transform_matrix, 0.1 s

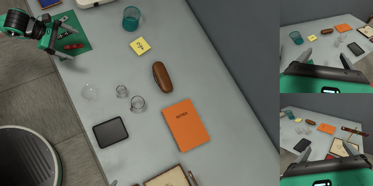R 468 -421 264, 83 19 -52, 33 -92 20, 110. L 592 155 231, 66 -51 -55, -66 -75 -9, 98. Camera 410 -348 1218, 28 19 -94, 82 -56 13
right matrix: 0.445 0.335 0.831 0.468 0.341 -0.921 0.188 -0.421 0.828 0.200 -0.524 0.264; gripper: 0.110
left matrix: 0.366 -0.658 0.658 0.592 -0.427 -0.747 -0.510 0.155 0.827 -0.094 -0.554 0.231; gripper: 0.098

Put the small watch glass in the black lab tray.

right matrix: 0.443 0.335 0.831 0.468 0.341 -0.921 0.189 -0.421 0.829 0.200 -0.523 0.264
left matrix: 0.389 -0.681 0.620 0.611 -0.455 -0.727 -0.514 0.111 0.801 -0.082 -0.593 0.217; gripper: 0.090
